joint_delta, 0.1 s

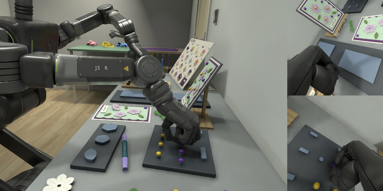R joints 96 44 -91 72 63 -58 45, 689 -319 20, 0 0 -100, 99 -17 0, 1, tips 18 35 106, 19 56 108, 7 44 63, -10 41 57, -21 40 52. L joints 136 47 -124 116 88 -42 36, 503 137 113, 0 0 -100, -82 57 0, 0, tips 21 -44 80, 18 -46 124, 7 -44 75, -10 -40 66, -22 -39 60. Torso joints 181. Base. Camera 644 -815 325, -11 94 -32, 99 13 3

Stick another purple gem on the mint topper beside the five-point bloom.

R505500502501502494498499t501506497i501494497m500500500r499501499l500501499 L500500500500500500500500t500499500i500498501m500500500r500500500l500500500 B500500500
